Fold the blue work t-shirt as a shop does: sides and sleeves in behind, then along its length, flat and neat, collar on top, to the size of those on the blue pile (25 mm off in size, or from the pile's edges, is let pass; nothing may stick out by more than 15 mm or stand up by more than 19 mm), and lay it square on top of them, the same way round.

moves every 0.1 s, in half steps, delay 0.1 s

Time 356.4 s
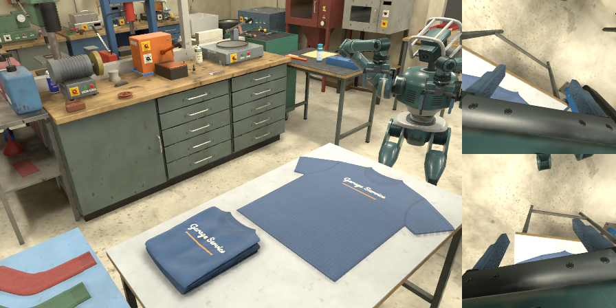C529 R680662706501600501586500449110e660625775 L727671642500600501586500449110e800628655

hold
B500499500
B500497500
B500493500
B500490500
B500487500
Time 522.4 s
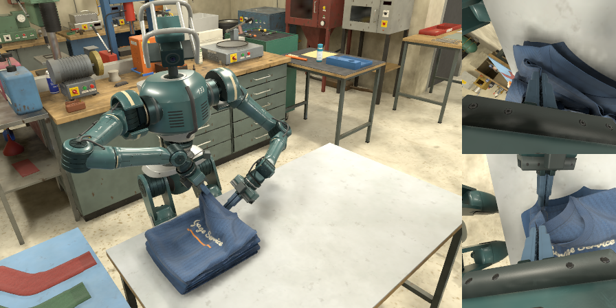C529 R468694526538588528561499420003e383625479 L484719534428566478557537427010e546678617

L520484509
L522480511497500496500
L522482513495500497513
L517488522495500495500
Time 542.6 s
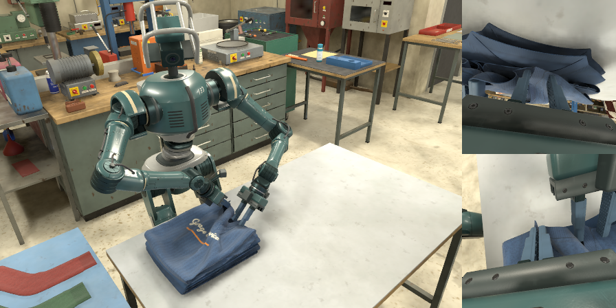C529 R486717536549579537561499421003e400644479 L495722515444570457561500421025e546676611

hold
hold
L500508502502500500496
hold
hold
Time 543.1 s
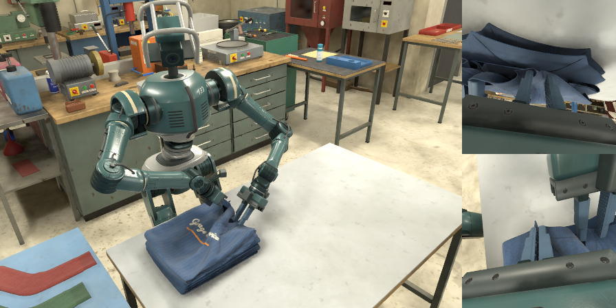C529 R486717536549579537561499421003e400644479 L495722515444571457561500421021e546676611

hold
L500508502502500498495
hold
hold
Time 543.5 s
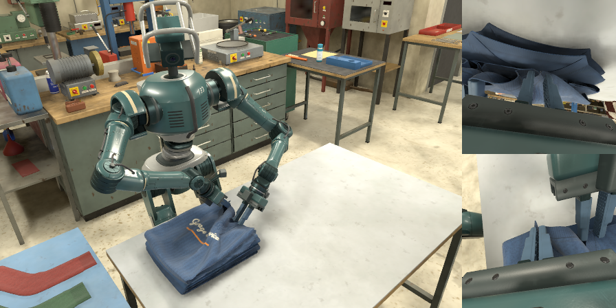C529 R486717536549579537561499421003e400644479 L495722515444571457561500421017e546676611

hold
L500508502500500500495
hold
L500508502502500500500
hold
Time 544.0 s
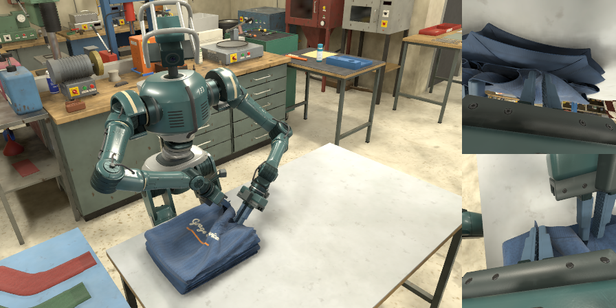C529 R486717536549579537561499421003e400644479 L495722515444570457561500421012e546676611

L500508502502500500497
L500508502502500500505
hold
hold
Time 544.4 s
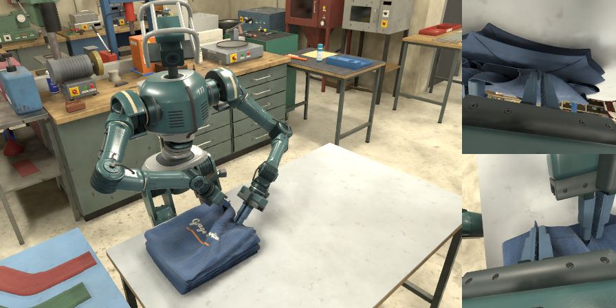C529 R486717536549579537561499421003e400644479 L495722515444570457561500421008e546676611

L500508502502500498505
hold
hold
hold
L500508502502500500490
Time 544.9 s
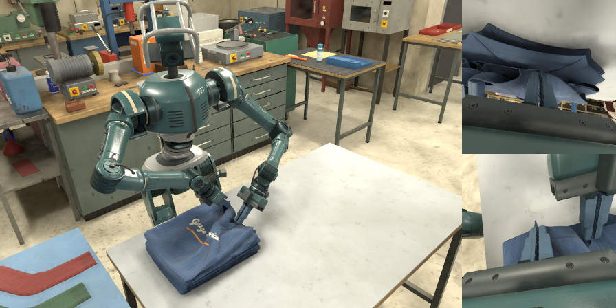C529 R486717536549579537561499421003e400644479 L495722515444571457561500421004e546676611

hold
hold
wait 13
L500500500
L502494500
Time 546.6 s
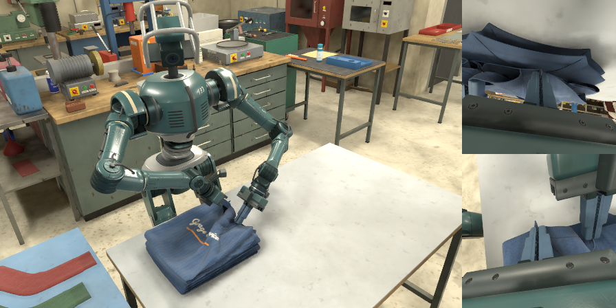C529 R486717536549579537561499421003e400644479 L495722515444571457561500421003e547676611

L504486499
L504482499
L508486497
L511490494
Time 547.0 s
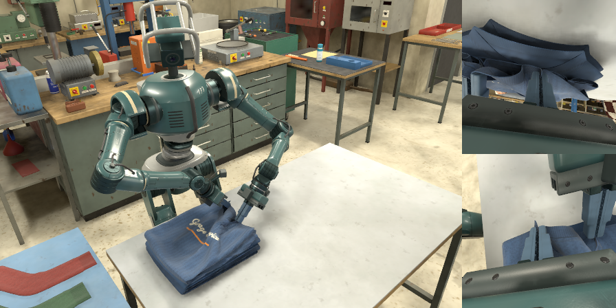C529 R486717536549579537561499421003e400644479 L496719515444571457561500421003e547675611

L515492494
L515492494502500498500
L513494494
L513494494
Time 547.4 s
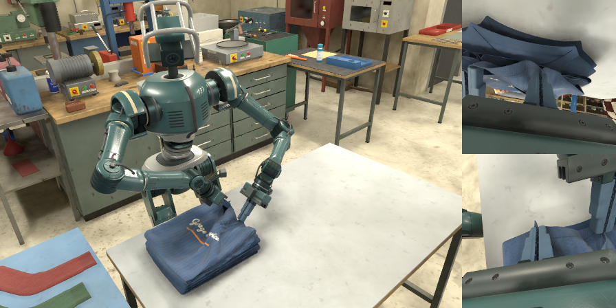C529 R486717536549579537561499421003e400644479 L499718514445572458561500421002e548674610

hold
L504498497
hold
hold
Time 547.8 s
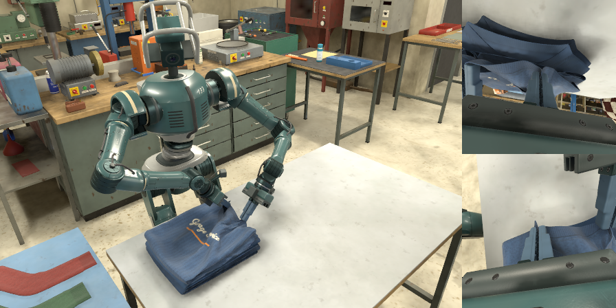C529 R486717536549579537561499421003e400644479 L500717513445572458561500421002e548673609

hold
L502494500497500496500
L506486499495500493500
L510482499493500491500
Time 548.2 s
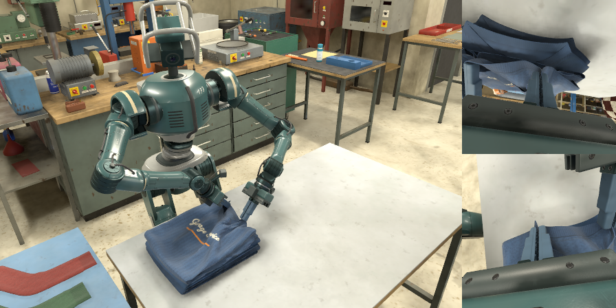C529 R486717536549579537561499421003e400644479 L501715513447573456561497421002e549673610

L510484499493500491500
L510492497493500491500
L509498495493500493500
L511500494493500495500
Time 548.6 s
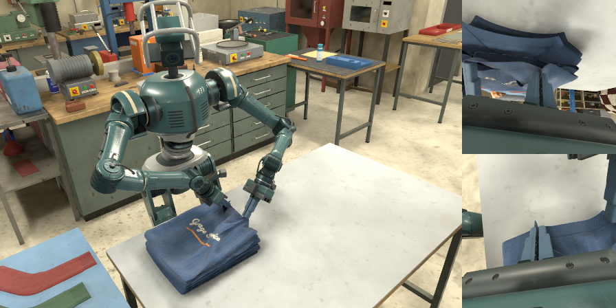C529 R486717536549579537561499421003e400644479 L503713512451573452560489421002e550672611

L511502494495500495500
L511502494495500495500
L509502495493500493500
L511502494493500493500
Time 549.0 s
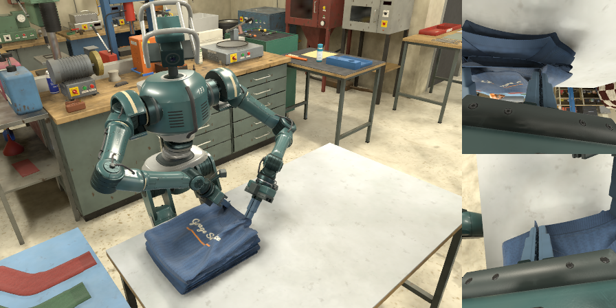C529 R486717536549579537561499421003e400644479 L505714511455573449560483422002e550671612

L509500495495500495500
L508500497
hold
hold
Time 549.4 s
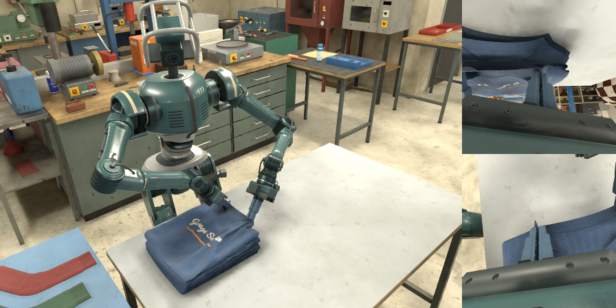C529 R486717536549579537561499421003e400644479 L507714510456573448559480422002e550671612

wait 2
R500504500498500502500 L500504500502500502500
R500506502 L500508500505500503500
R500508502499500504500 L500512500507500505500
R500510500497500505500e514496500 L500514500509500507500
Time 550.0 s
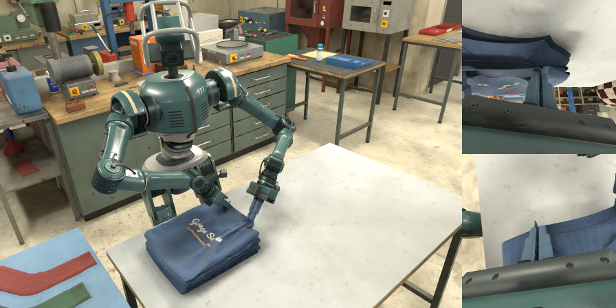C529 R486718536548580536561500420003e402645479 L507715510454574450560484422002e550672611

R500510500495500505500 L500516500509500509500
R500510502495500505500 L502516500509498509500
R500510500497500507500 L500516500511500506500
R500510500497500507500 L500514500511500506500
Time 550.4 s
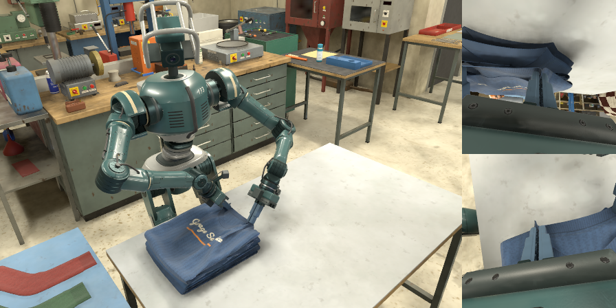C529 R486720536544584533560499420003e405644480 L507719510450575456561495421002e549673608

R500508500 L502512500509500507500
R500508502498500502500 L502510502507500505500
R500504500498500502500 L500506500
hold
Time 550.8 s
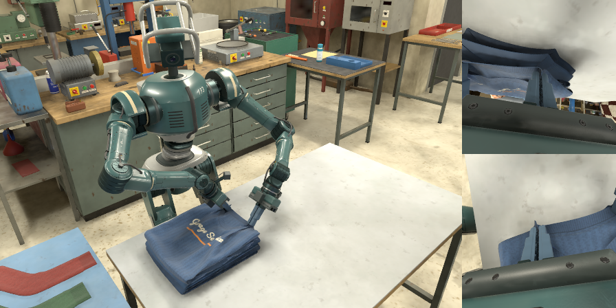C529 R486722536543585532561499420003e406645480 L507721510447575459561500421002e548673607

R500500500
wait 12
R500502500498500502500
R500506500495500505510
R502504500497500505508
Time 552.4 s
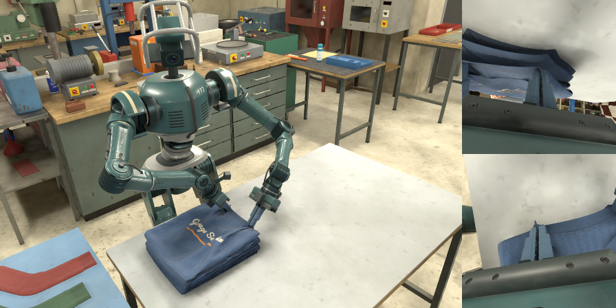C529 R486722536542586531561499420006e408645480 L507721510447575459561500421002e548673607

R502502500498500502507
R502500498 L502500498
R500500498500500500512 L503500495
R502500498 L505500495
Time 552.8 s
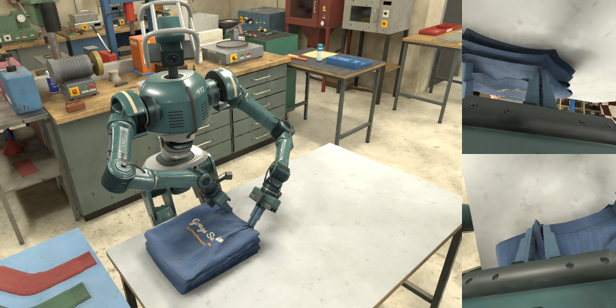C529 R486722536540587529561499420021e408645480 L507721510447575459561500421002e548673606

R502500498500500500507 L505500495
L503500495
L503502495
L501506496
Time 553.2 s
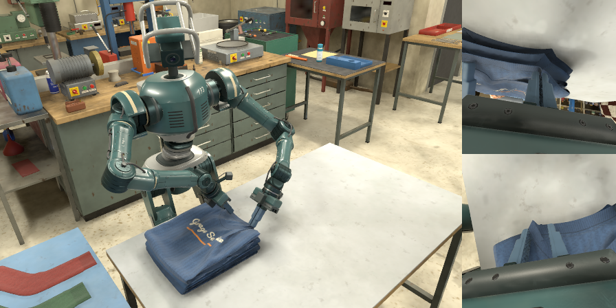C529 R487722536540587529561499420031e408644480 L508721509447575459561500421002e548673605

L502510498500500500510
L502508498500500500507
L503504495500500500512
L505500493
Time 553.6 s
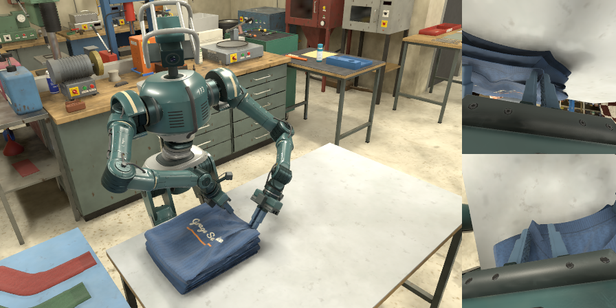C529 R487722536540587529561499420031e408644480 L509723508447575459561500421009e547673605

L505500493500500500513
L505500493
L505500493500500500506
L505500493
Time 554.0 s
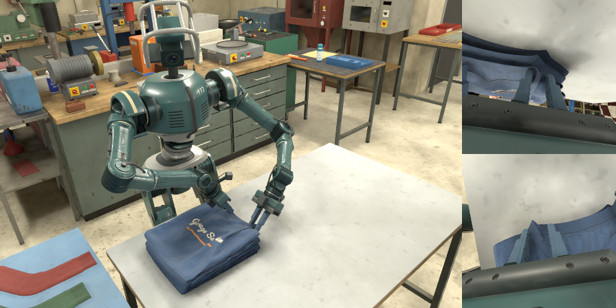C529 R487722536540587529561499420031e408644480 L510722507447575459561500421028e547673603

L505500495
hold
hold
hold
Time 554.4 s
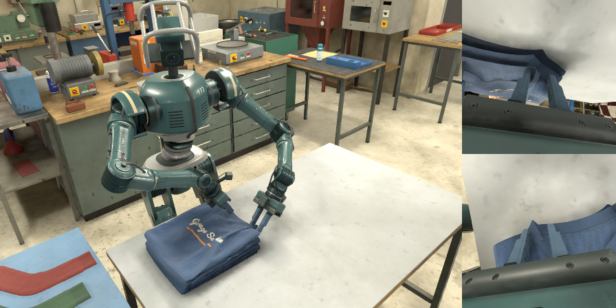C529 R487722536540587529561499420031e408644480 L511722506447575459561500421030e547673603

hold
R497484494500500500503 L502494502
R493468491500500500506 L505488503
R490460489 L507484503
R490462489500500500504 L507486505500500500503
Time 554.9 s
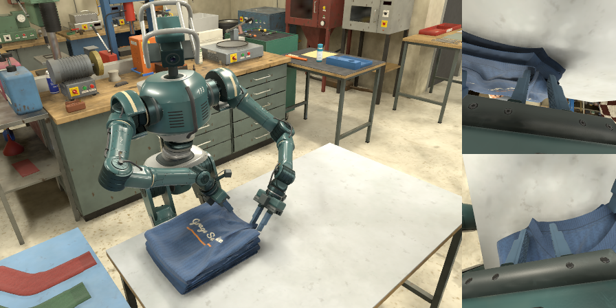C529 R485717534540587529561499420037e406641479 L511720507447575459561500421030e548672603

R490462489e485468494 L507486505
R490460489500500500508 L507486505502500500509
R485452478500500502500 L511486504
R481442468500500502509 L515486506503500495509
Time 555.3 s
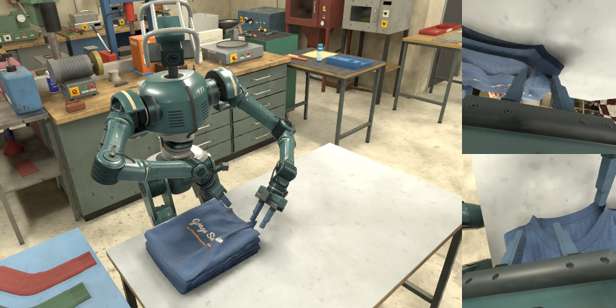C529 R483707531540587529560499420049e401634478 L513717508447575460561500421042e549671604

R478436463498500502500 L517486506
R478436463498498502509 L519486505503500495510
R478436461498498502500 L519484505505500495500
R478436461498500502509 L517486504503500495500
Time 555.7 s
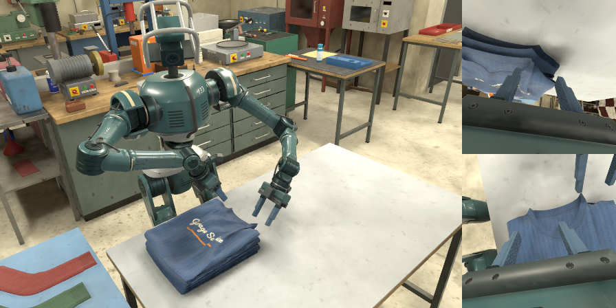C529 R478693523539588529561499421066e391625478 L517714509450578462561500421060e551668604

R478436463499500504500e460464506 L508492503502500498500
R478434463499500504509e461464508
R478438463498500502500
R478436461498500502509
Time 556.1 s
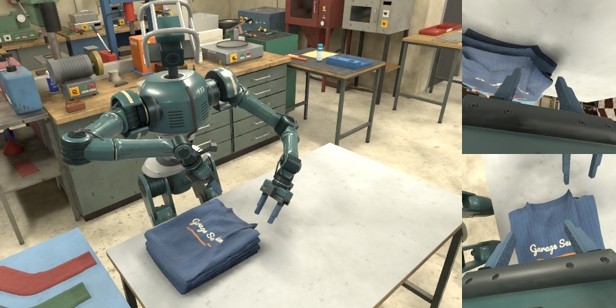C529 R473679514537589528561499421084e381619479 L518713509451579463561500421060e552667605

R478436463498500502500
R478438463498500502509
R478438463496500503500
R478436463496500503509
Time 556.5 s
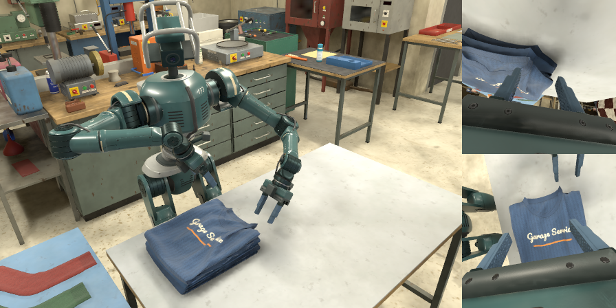C529 R467663505535590526561499421106e374615482 L518713509451579463561500421060e552667605

R478436463498500502500
R481440464e487478510
R489464477500500502500e491484505
R497488492
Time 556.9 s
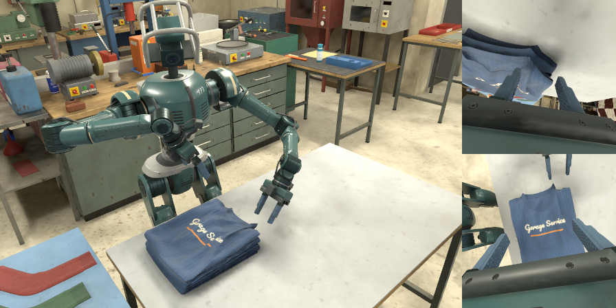C529 R464653499535590525561499421110e371611484 L518713509451579463561500421060e551667605

hold
hold
L500500500
hold
L487498496500500498497
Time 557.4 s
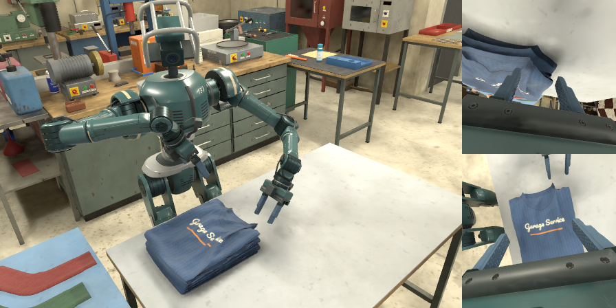C529 R464653499534590525561499421110e371611484 L518713509451579463561500421060e551667605

L464496489501500496500
L445494484503500495495
L439496483
L443498480502500498500
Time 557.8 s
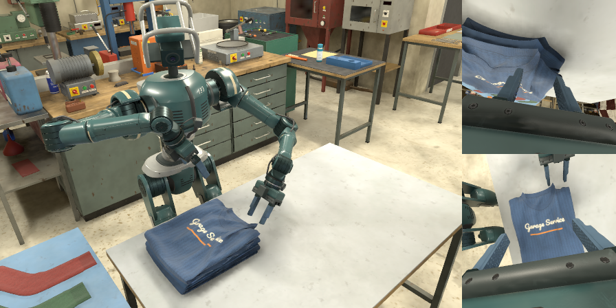C529 R464653499534590526561499421110e371611484 L508712506453581464561500421055e549667600

L446504476502500498500
L451506471502500498500
L451510469502500498500
L462512475
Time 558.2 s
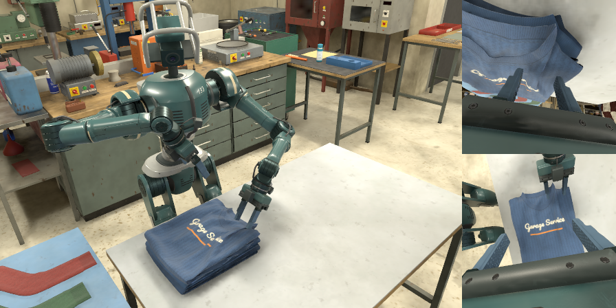C529 R464653499534590525561499421110e371611483 L497713500454582465561500421055e544668591

L482512490
L496514499
L500516500
L498516498
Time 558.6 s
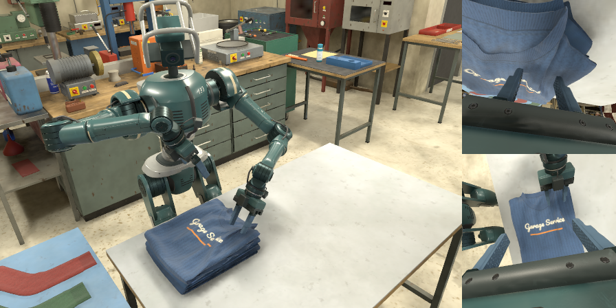C529 R464653499534590525561499421110e371611484 L494717499455582465561500421055e542670590

L498514498
L500514498
L500514500
L500512500
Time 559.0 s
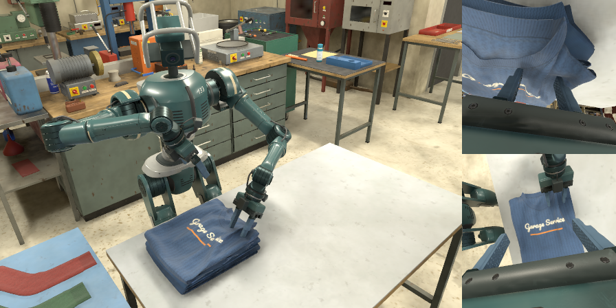C529 R464653499534590525561499421110e371611484 L494720499455582465561500421055e541671590

L500506500500500500497
hold
hold
hold
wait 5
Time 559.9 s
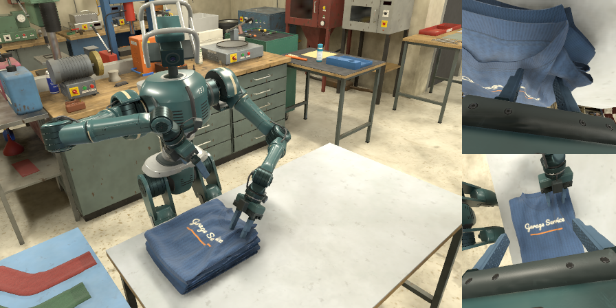C529 R464653499534590525561499421110e371611484 L494720499455582465561500421052e541671590

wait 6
L500502500
L500504500500500500505
L500504498
L502502498502500500505
R500500500 L504502497
L505502495500500500504
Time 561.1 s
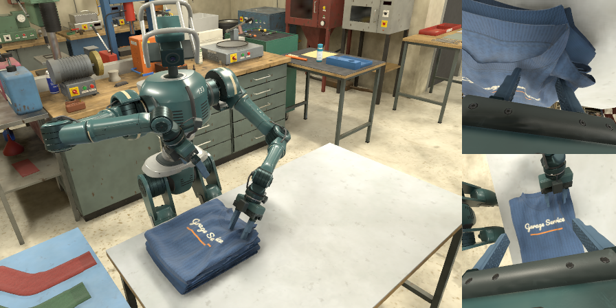C529 R464653499534590525561499421110e371611484 L494721499455582466561500421061e541671589

hold
L504500497500500500503
L503500495
L503502495
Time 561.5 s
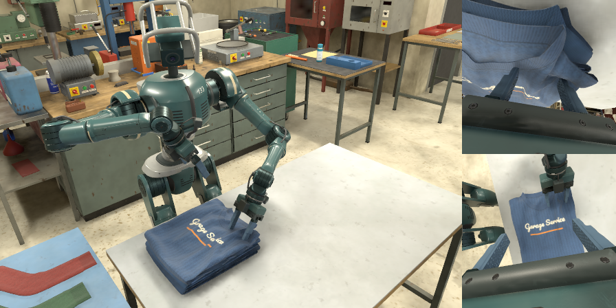C529 R464653499534590525561499421110e371611484 L495721498455582465561500420067e541671589

hold
hold
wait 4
L504486501
L507470503498500502503
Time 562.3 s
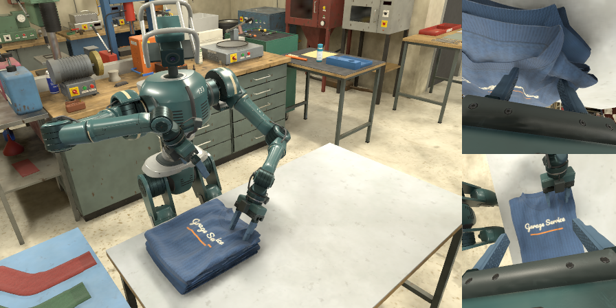C529 R464653499534590525561499421110e371611484 L495721498455582465561500420067e541671589

L507464505
L507466509498500502510
L518474524495500507500
L530486542492500511511
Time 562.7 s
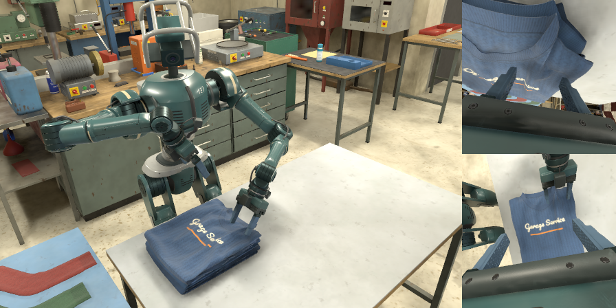C529 R464653499534590526561499421110e371611484 L497713499453581464561500421080e545669593

L534492554488500516500
L534490554488500516511
L534492554488500516500
L534492552488500516504
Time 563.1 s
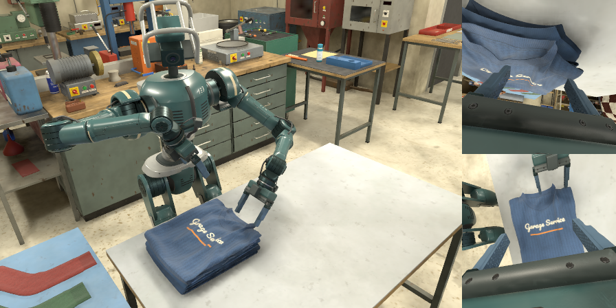C529 R464653499534590526561499421110e371611484 L505711510445572458561500421100e550671610

L527496547488500516500
L518502538488500514500
L513504532488500514500
L513506532488502516505
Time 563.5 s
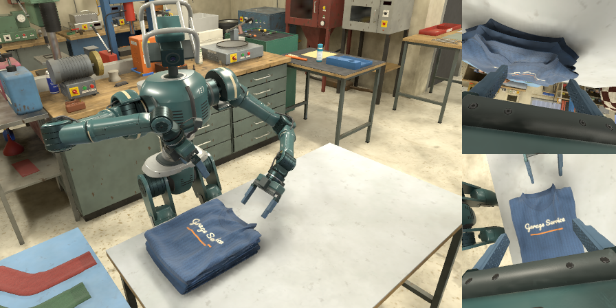C529 R464653499534590526561499421110e371611484 L510710520438561451561499421103e551672623

L511504535488502516500
L513504534490500516500
L513504534488500516500
L513504531488500516500
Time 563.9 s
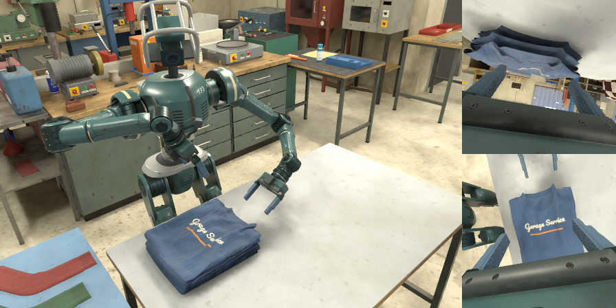C529 R464653499534590526561499421110e371611484 L513711527431549447561500421108e549674632

L507504519
L503502506498500502500
hold
hold
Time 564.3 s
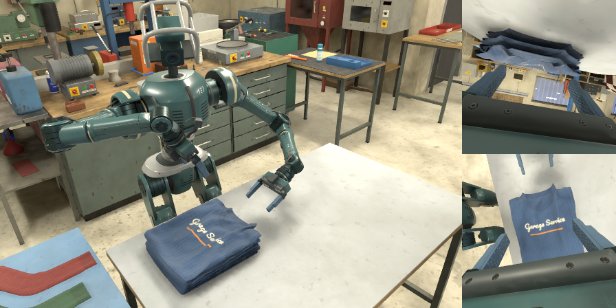C529 R464653499534590526561499421110e371611484 L515712531429543445561500421108e548675635

R492506515500500502500
R482512531503500504500
R476516542503500506500
R473518548505500505500
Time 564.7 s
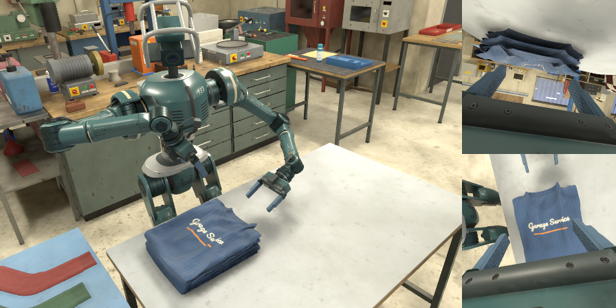C529 R461656505532591527561502421110e369612484 L515712531429543445561500421108e548675635

R469520553505500505500
R468520557505500507500
R466522559505500507500
R466522558507500507500e487502506
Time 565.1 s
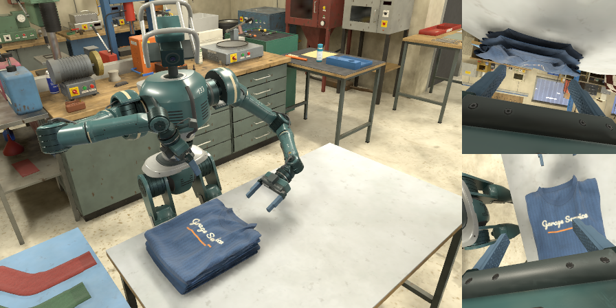C529 R454660517528591530560508421110e366614485 L515712531429543445561500421108e548675635

R468520555507500507500e489498506
R471518551505500505500
R476516544505500505500
R481514535
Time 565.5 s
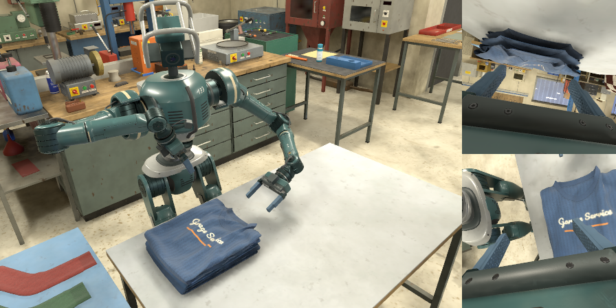C529 R448664529524591534560514421110e364614486 L515712531429543445561500421108e548675635

R489508520502498502500
R495502507
hold
hold
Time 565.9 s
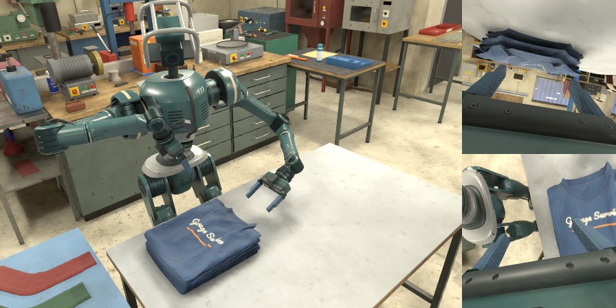C529 R446665531523591535560515422110e364614486 L515712530429543445561500421108e548675635

R506514501499512506496
R512530502500524514492
R515536504500528516500 L500500500
R517534504498528514496
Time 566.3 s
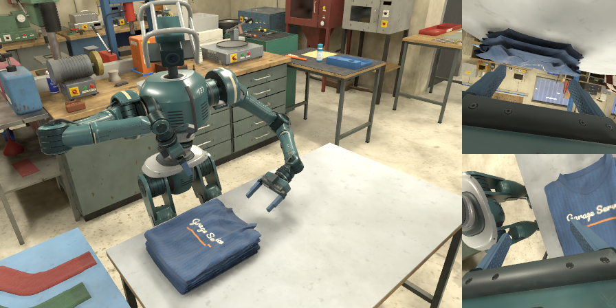C529 R449670532520593532547519414102e369614484 L515712530429543445561500421108e548675635

R515532504498530512500
R515534504498530512497
R515534504498528512500e543490490
R515534504498528512496
